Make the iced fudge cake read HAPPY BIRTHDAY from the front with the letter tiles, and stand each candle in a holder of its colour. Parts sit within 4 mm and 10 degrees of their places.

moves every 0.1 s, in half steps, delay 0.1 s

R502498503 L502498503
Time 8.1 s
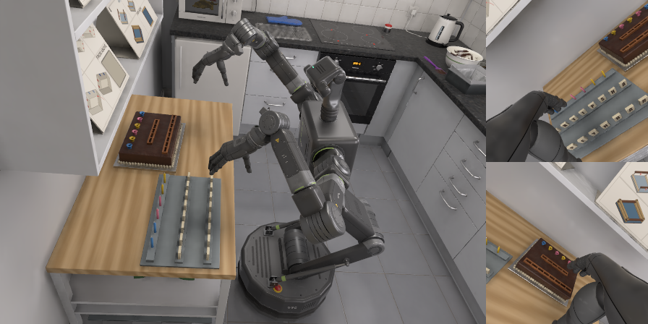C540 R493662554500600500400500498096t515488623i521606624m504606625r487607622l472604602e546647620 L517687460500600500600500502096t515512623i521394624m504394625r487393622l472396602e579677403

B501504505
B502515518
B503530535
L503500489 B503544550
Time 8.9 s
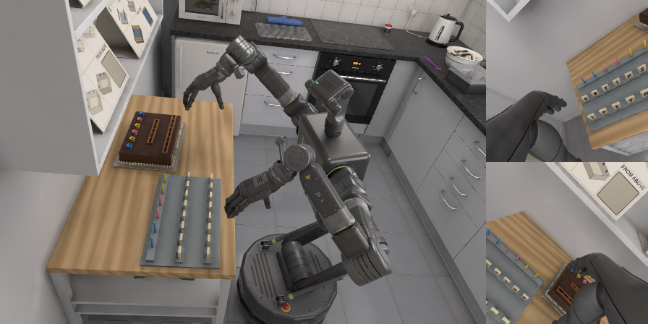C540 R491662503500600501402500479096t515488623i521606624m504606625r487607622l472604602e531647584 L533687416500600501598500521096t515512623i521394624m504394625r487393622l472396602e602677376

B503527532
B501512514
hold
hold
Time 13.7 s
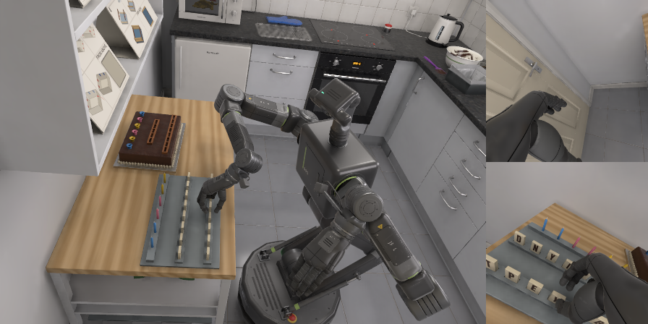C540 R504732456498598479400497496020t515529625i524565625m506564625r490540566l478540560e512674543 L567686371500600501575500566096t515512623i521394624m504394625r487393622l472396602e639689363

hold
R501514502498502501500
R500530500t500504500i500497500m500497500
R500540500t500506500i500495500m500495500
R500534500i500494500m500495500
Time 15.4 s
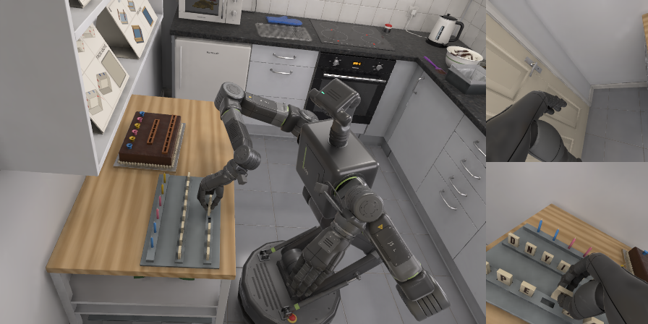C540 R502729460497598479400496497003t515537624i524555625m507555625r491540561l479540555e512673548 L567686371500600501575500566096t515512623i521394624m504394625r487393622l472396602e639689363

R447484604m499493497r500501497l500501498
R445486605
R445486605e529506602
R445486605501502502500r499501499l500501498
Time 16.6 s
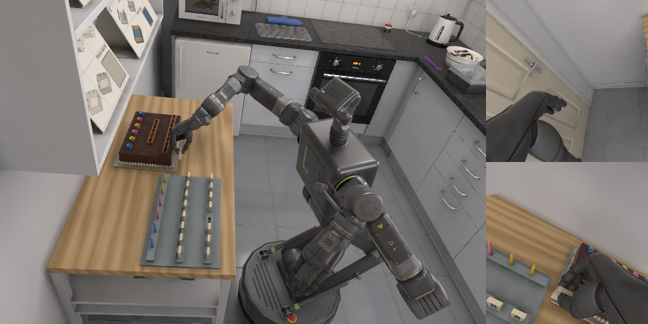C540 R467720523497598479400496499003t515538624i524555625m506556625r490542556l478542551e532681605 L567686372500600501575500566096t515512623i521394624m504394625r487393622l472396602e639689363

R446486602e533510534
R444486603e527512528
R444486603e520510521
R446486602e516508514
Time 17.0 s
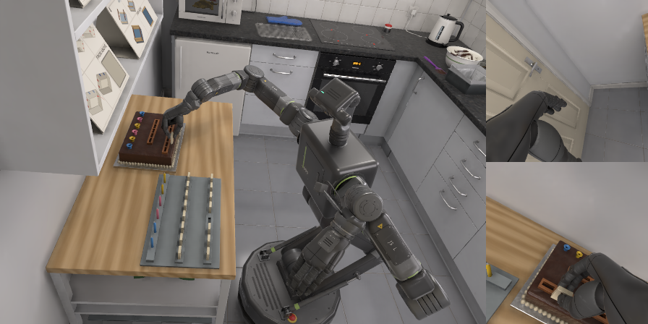C540 R455717543497598479400496499003t515538624i524555625m506556625r490542556l478542551e537683611 L566686372500600501575500566096t515512623i521394624m504394625r487393622l472396602e639689363

R448488601500502500500e508506509
R446486602e502504503
R445486600501502502500e496500498
R447488597
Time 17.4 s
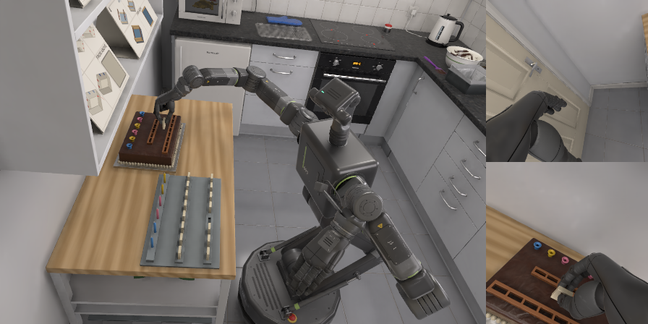C540 R444715564497598479400497500003t515538624i524555625m506556625r490542556l478542551e538684611 L566686372500600501575500566096t515512623i521394624m504394625r487393622l472396602e639689363

R456488581
R469490557
R484494531
R495496510
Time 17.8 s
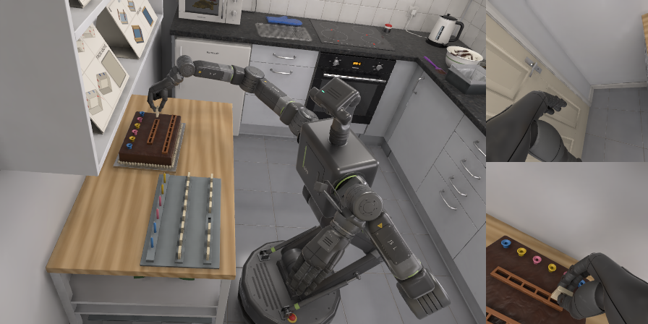C540 R436713579496598479400496500003t515538624i524555625m506556625r490542556l478542551e536684609 L566686372500600501575500566096t515512623i521394624m504394625r487393622l472396602e639689363

hold
hold
hold
hold
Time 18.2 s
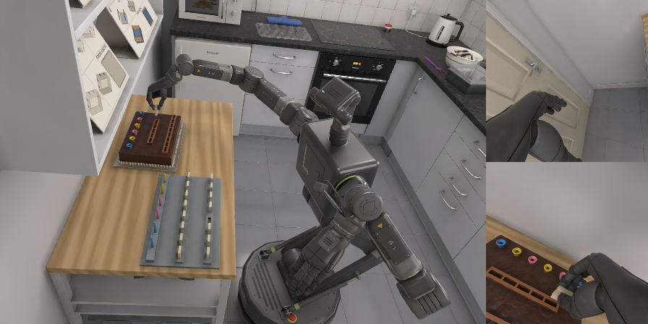C540 R436713579496598479400496500003t515538624i524555625m506556625r490542556l478542551e536684609 L566686372500600501575500566096t515512623i521394624m504394625r487393622l472396602e639689363

R501498497
hold
hold
hold
R501516497
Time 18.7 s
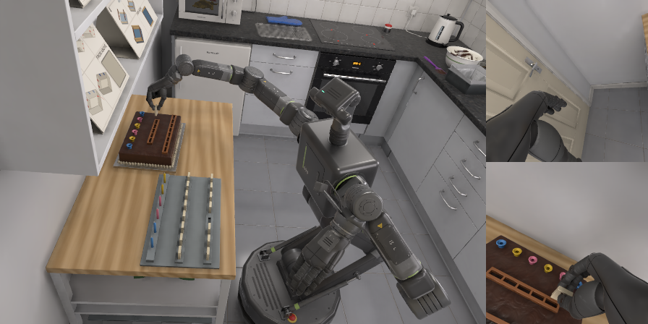C540 R436713579496598479400496500003t515538624i524555625m506556625r490542556l478542551e536684609 L566686372500600501575500566096t515512623i521394624m504394625r487393622l472396602e639689363

R500532496502502499500
R499544498
R500542500
R501536502
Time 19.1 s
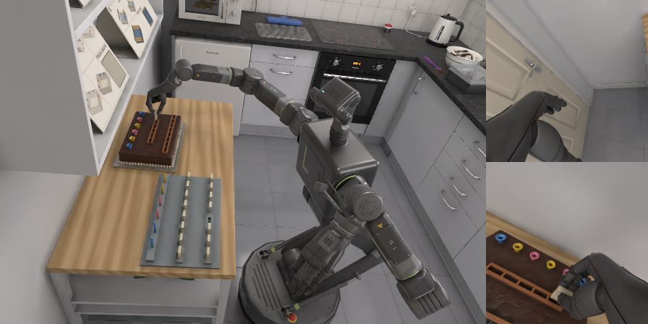C540 R435720578496598480400496501003t515538624i524555625m506556625r490542556l478542551e536686610 L566686372500600501575500566096t515512623i521394624m504394625r487393622l472396602e639689363

R503524501
R503510501
hold
hold
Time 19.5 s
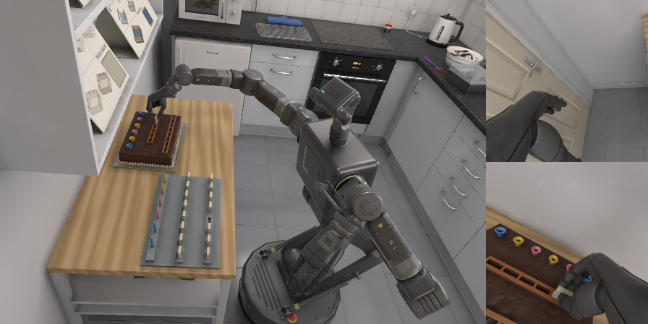C540 R435724578496598480400496501003t515538624i524555625m506556625r490542556l478542551e536688610 L566686372500600501575500566096t515512623i521394624m504394625r487393622l472396602e639689363

hold
R500502500t501507498i499496499m500496498
R500504500t499500500i500499500m500499500
Rt500499500i500501500m500501500
R502500499t500499500i500502500m500502500
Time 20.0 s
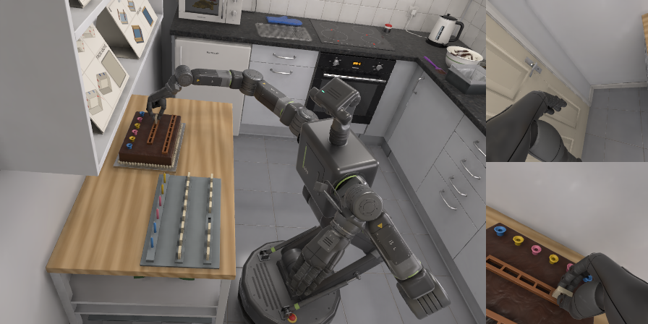C540 R435725578496598480400496501006t515535625i524556626m507556626r490542556l478542551e536688610 L566686372500600501575500566096t515512623i521394624m504394625r487393622l472396602e639689363

Rt500499500i500503500m500503500
Rt500498500i500503500m500503500
Rt500494500i500506500m500507500r500500503l500500502
R503494501r500499504l500499503
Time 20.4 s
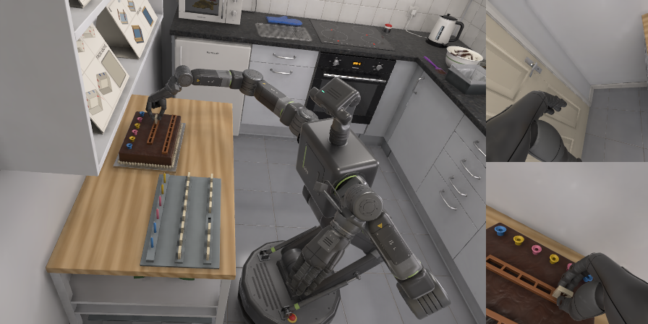C540 R435725578496598480400496501013t515533625i524560626m507561626r490542557l478542551e536688610 L566686372500600501575500566096t515512623i521394624m504394625r487393622l472396602e639689363

R502476496m500504500r500497505l501498506
R506456487r500499505
R516452462r500500504l500500503
R528466435r500501503l500500502
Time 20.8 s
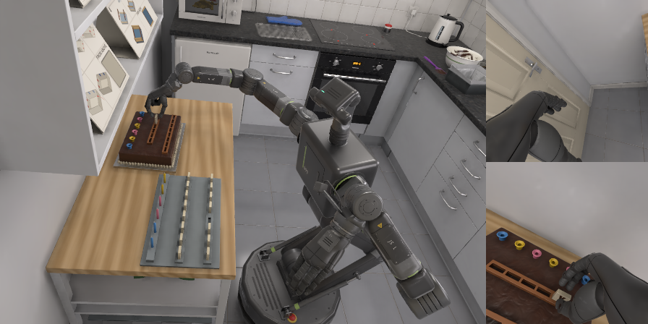C540 R436720577496598480400496501020t515529625i524564626m507565626r490540563l479540557e536687610 L566686372500600501575500566096t515512623i521394624m504394625r487393622l472396602e639689363

R538486410500498500500r500500502l500500502e503486501
R542500398r500500502e499488498
R545506391e493490493
R545510391500498500500l500499501e484494486
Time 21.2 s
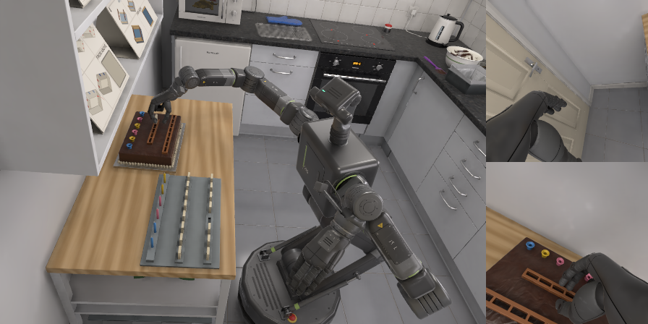C540 R443718559496598480400496500020t515529625i524564626m507565626r490540566l478540559e536684610 L567686372500600501575500566096t515512623i521394624m504394625r487393622l472396602e639689363

R543506391e481490481
R544508393e477488474
R545508391e471486469
R547510393e470486462
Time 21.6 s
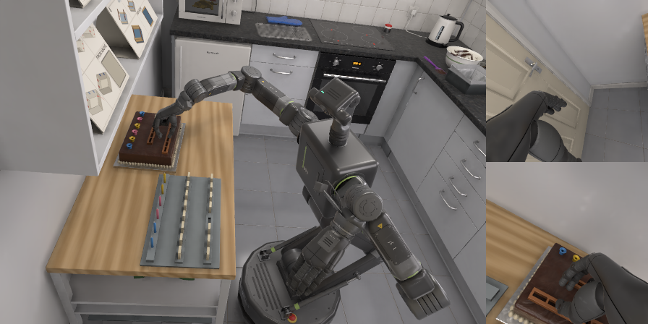C540 R452720537496598480400496500020t515529625i524564626m507565626r490540566l478539560e533682606 L566686372500600501575500566096t515512623i521394624m504394625r487393622l472396602e639689363

R545508394499498498500e465484456
R544508393
R544506393
R547508393500498500500
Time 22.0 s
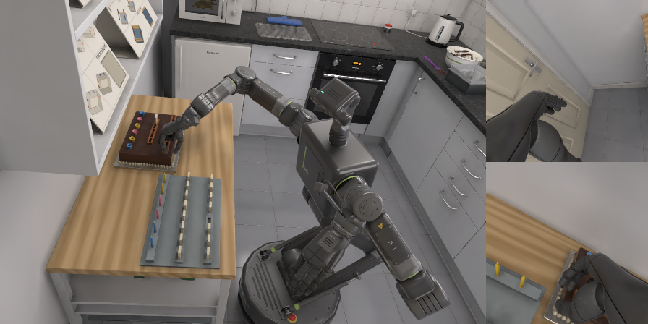C540 R462722512497598480400496499020t515529625i524564626m507565626r490540566l478539560e524679594 L566686372500600501575500566096t515512623i521394624m504394625r487393622l472396602e639689363

R545510394
R545512394498498501500
R543516395e466488420
R545520394e468490411
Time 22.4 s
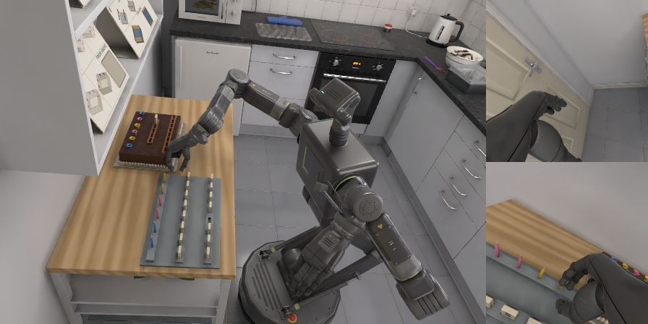C540 R471725491496598479400496498020t515529625i524564626m507565626r490540566l478539560e517677579 L566686371500600501575500566096t515512623i521394624m504394625r487393622l472396602e639689363

R544526397e471494405
R541530404500498500500
R534526422
R524518445
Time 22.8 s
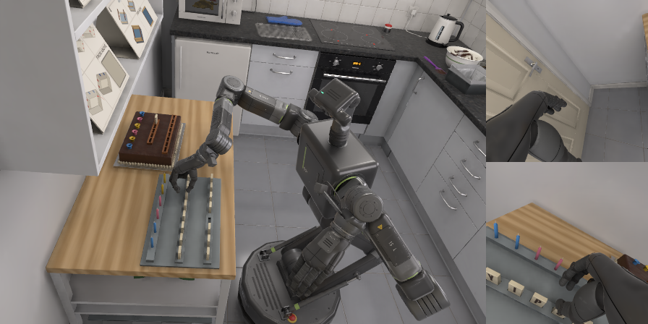C540 R480731471497598480400496497020t515529625i524564626m507565626r490540566l478539560e512676561 L566687371500600501575500566096t515512623i521394624m504394625r487393622l472396602e639689363

R515510472
hold
hold
hold
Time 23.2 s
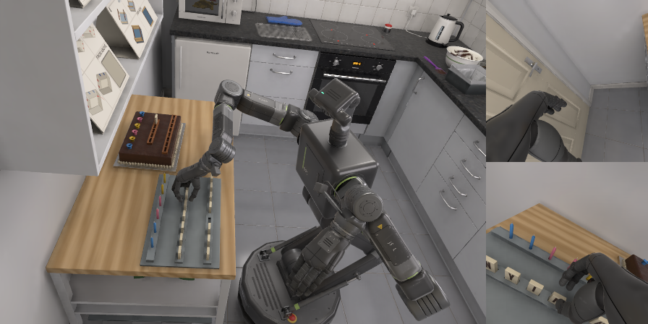C540 R481732467496598480400496497020t515529625i524564626m507565626r490540566l478539560e511677557 L566686371500600501575500566096t515512623i521394624m504394625r487393622l472396602e639689362

R501498502
hold
R501500502499500498500
R501512502
R499528503499500498500t500504500i500496500m500496500
R499538503t500506500i500494500m500494500
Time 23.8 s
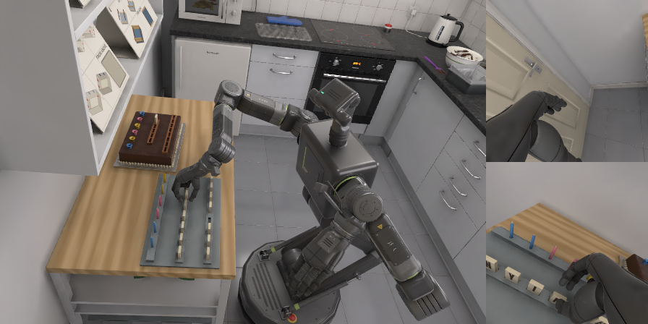C540 R481734467497598479400497497020t515529625i524564626m507565626r490540566l478539560e511679557 L566686371500600501575500566096t515512623i521394624m504394625r487393622l472396602e639689363

R501534502t500506500i500494500m500494500
R502520503t500506500i499493500m500494500
Rt500505500i499494500m500494500
Ri500495499m500494499
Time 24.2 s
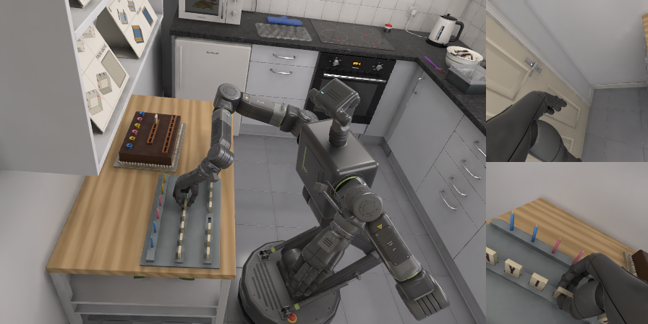C540 R481740467498598479400497497007t515536625i524557626m507558626r490540566l478539560e510681557 L566686371500600501575500566096t515512623i521394624m504394625r487393622l472396602e639689363

Rt500505498m500498498
Rt501511496i499495498m499496497r500500498l501501498
R501494502t502517494i498493497m499495497r500500497
R501476502i498492497m499493497r500500497l501501497
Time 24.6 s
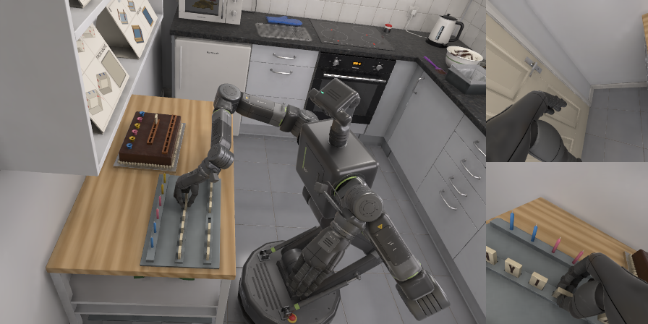C540 R481740467498598479400497497004t515536625i525555626m507556625r490540566l479539559e510681557 L566686371500600501575500566096t515512623i521394624m504394625r487393622l472396602e639689363

R499454506i498492497r500500497
R491436524r500500497l500500498
R484430546r500500497l500500498
R470444573
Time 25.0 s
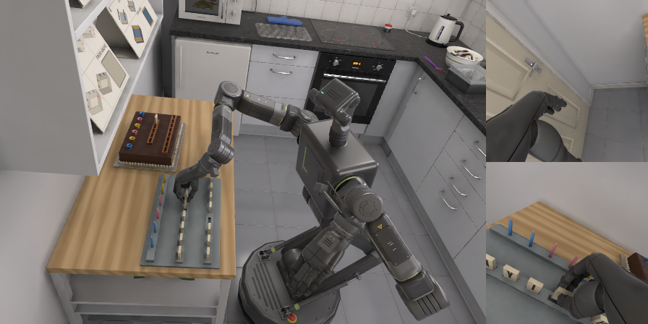C540 R481733469498598479400497497003t515537625i524555626m506556625r490540562l479540556e511678559 L566686371500600501575500566096t515512623i521394624m504394625r487393622l472396602e639689363

R461466593r500500497l500501498
R455480606e527498592
R455484606r500501497l500501498
R457484605500502500500
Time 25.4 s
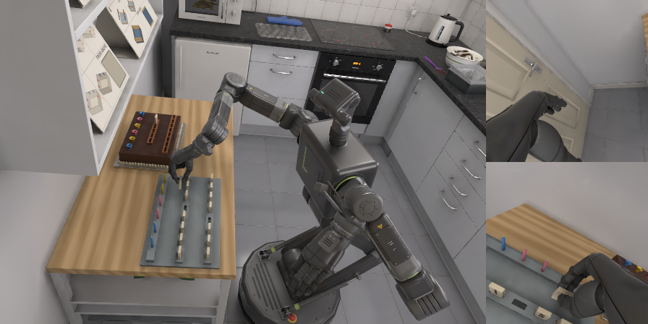C540 R473725485498598479400497497003t515537625i524555626m506556625r490540559l479541554e515676574 L566686372500600501575500566096t515512623i521394624m504394625r487393622l472396602e639689363

R457486605l500501498
R456482603r499501499
R454482604
R455484606
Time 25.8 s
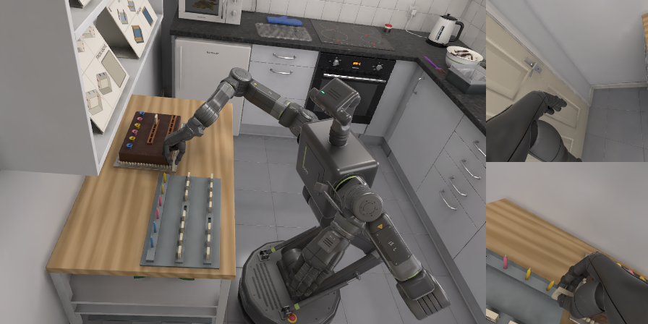C540 R464722506498598479400497498003t515537625i524555626m506556625r490541557l478542552e521678590 L566686371500600501575500566096t515512623i521394624m504394625r487393622l472396602e639689363

R457484605r500502499
R455484606500502500500e531508546
R454484604e529506539
R454482604e526508534
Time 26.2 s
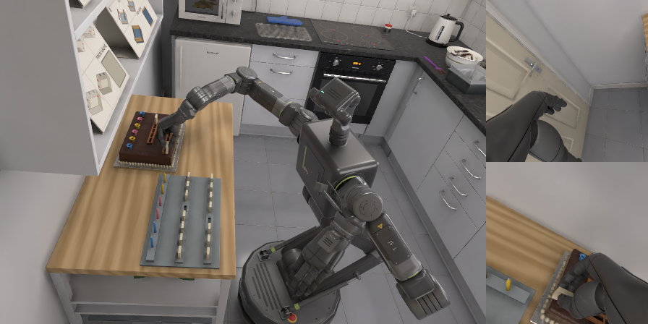C540 R453719529498598479400497498003t515537625i524555626m506556625r490543556l478542551e530681602 L566686372500600501575500566096t515512623i521394624m504394625r487393622l472396602e639689363

R458484602e520510528
R456484603e517508523
R456484603501502502500e514504515
R456484603
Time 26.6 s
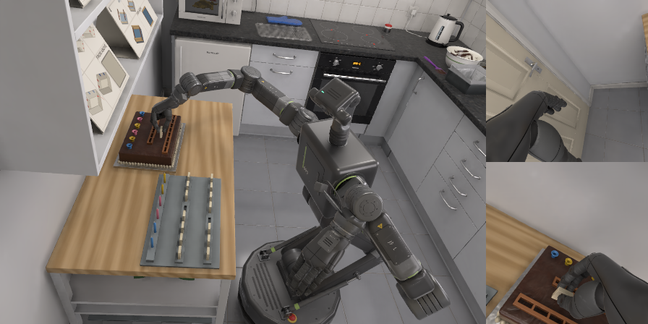C540 R445716547498598479400497498003t515537625i524555626m506556625r490543556l478542551e533682606 L566686372500600501575500566096t515512623i521394624m504394625r487393622l472396602e639689363

R458484599
R466488582
R475490558
R487494529
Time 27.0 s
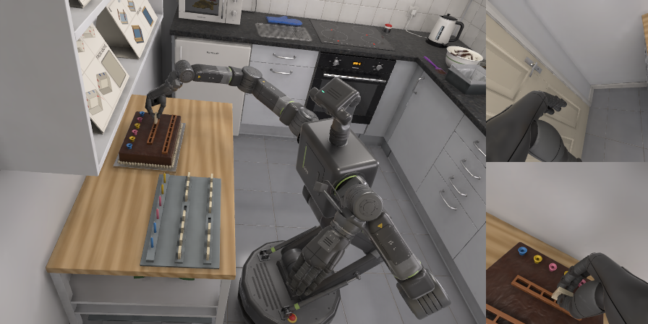C540 R436713568497598479400497499003t515537625i524555626m506556625r490543556l478542551e533683607 L566686372500600501575500566096t515512623i521394624m504394625r487393622l472396602e639689363

hold
hold
hold
hold
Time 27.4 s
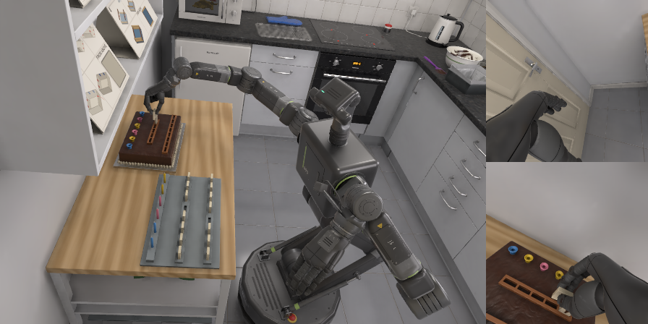C540 R435713570497598479400497499003t515537625i524555626m506556625r490543556l478542551e533683607 L566686372500600501575500566096t515512623i521394624m504394625r487393622l472396602e639689363

R500512500498504497500
R500528500496508493500
R500544500
R502546499
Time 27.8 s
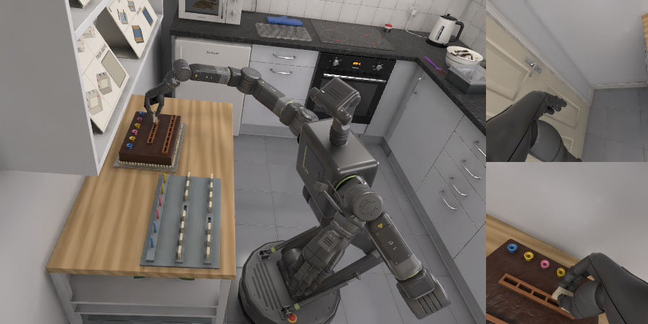C540 R435718570499597478400500503003t515537625i524555626m506556625r490543556l478542551e533685606 L566686372500600501575500566096t515512623i521394624m504394625r487393622l472396602e639689363

R502540499
R502526499
R501512502
hold
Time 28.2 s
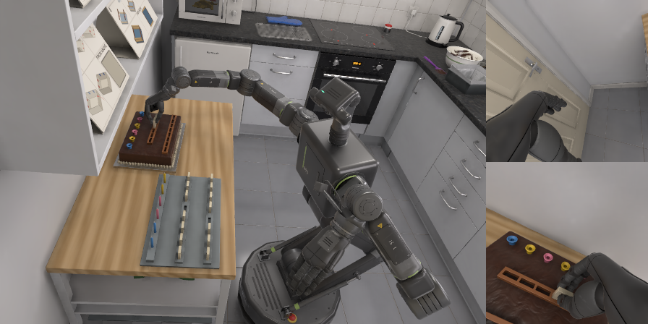C540 R435724570499597478400500503003t515537625i524555626m506556625r490543556l478542551e533687607 L566686372500600501575500566096t515512623i521394624m504394625r487393622l472396602e639689363

hold
R502498499
hold
Rt501508498i499496499m500497499
R502502499t500501500i500499500m500499500
Rt500499500i500501500m500501500
R501502502t500499500i500502500m500502500
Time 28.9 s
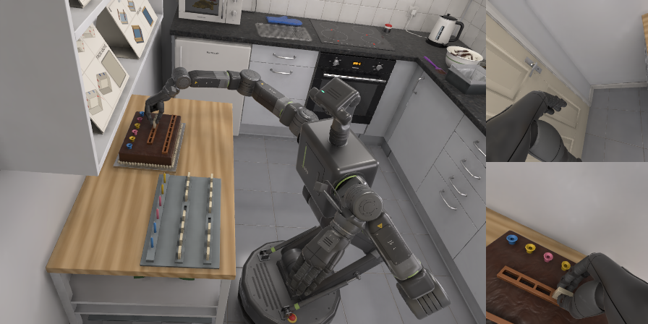C540 R435725570499597478400500503005t515536625i524555626m506556626r490543556l478542551e533687607 L566686372500600501575500566096t515512623i521394624m504394625r487393622l472396602e639689363

Rt500498499i500503499m500502499
Rt500498500i500503500m500503500
R502498499t500493500i500508500m500507500r500498504l501498502
Rt500495500m500506500l500499503
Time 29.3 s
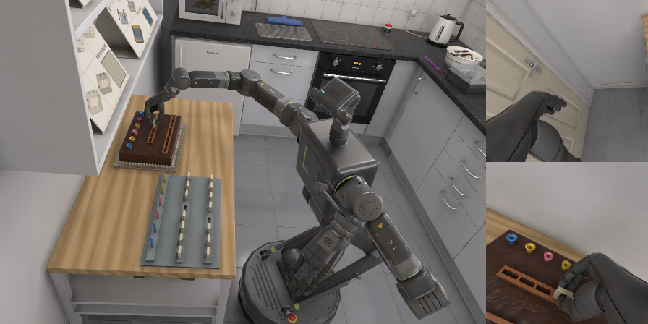C540 R435725570499597478400500503011t515533625i524559626m506559626r490543556l478542551e533687607 L566686372500600501575500566096t515512623i521394624m504394625r487393622l472396602e639689363

R502486496r500498507l501498505
R505464492i499501500r500500504l500499504
R513452475r500500504l500500502
R526456451r500500502l500500502e502478499
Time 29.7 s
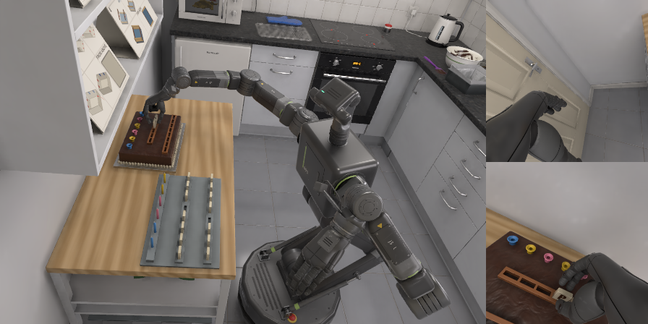C540 R435723569499597478400500503020t515529625i524565626m506564625r490541562l479540556e533686607 L566686372500600501575500566096t515512623i521394624m504394625r487393622l472396602e639689363

R539474426r500500502e503482501
R547490409r500500502e499486498
R552504399502498499500l501500501e496492493
R552504394r500499501e490490487
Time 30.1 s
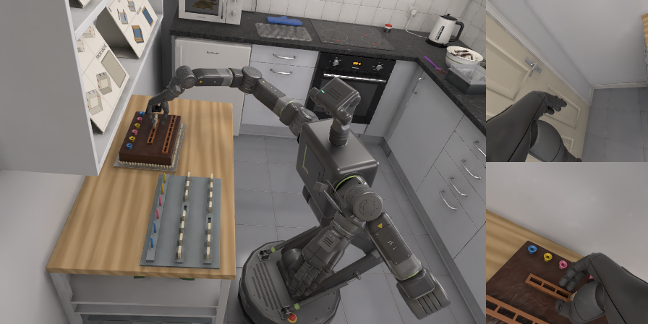C540 R443717553499598478400500503020t515529625i523564626m506565625r490541565l478540558e533683607 L567686372500600501575500566096t515512623i521394624m504394625r487393622l472396602e639689363

R554506393500498500500l500500501e484490482
R552506394e481488477
R553506396500498500500
R553506396
